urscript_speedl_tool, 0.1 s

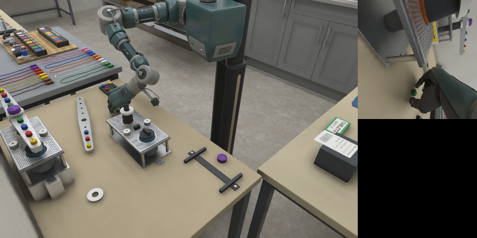R -267 642 919, -36 81 47, -77 2 -64, 15, tips 15 26 125, 15 67 125, 7 43 74, -10 40 66, -22 39 60. Base. Camera 1458, -1 60 80, 100 1 0

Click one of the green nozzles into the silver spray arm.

speedl(in_tool([0.002, 0.004, -0.009, 0.09, -0.49, 0.11]), a=5)
rq_move(218)
set_thumb([0.000, 0.000, 0.000])
set_index([0.000, 0.000, 0.000])
set_middle([0.000, 0.000, 0.000])
set_ring([0.000, 0.000, 0.000])
set_little([0.000, 0.000, 0.000])
set_base([0.000, 0.000, 0.00])
